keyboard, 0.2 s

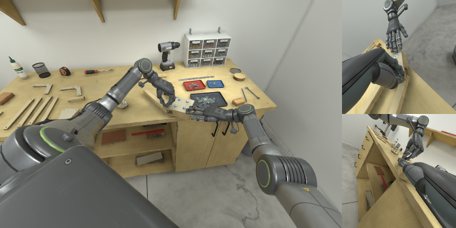R 176 634 565, -33 92 20, -80 -39 46, 27, tips 66 123 89, 30 164 123, 5 172 131, -20 166 123, -47 145 104. L -30 567 664, 0 100 1, -99 0 13, 0, tips 19 -47 147, 28 -64 149, 8 -65 148, -12 -51 67, -26 -50 61. Camera 1545, 0 70 72, 100 0 0

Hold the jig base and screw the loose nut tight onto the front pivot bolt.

R> d1 x15 middle -1 1 -1 L> d1 e17 x1
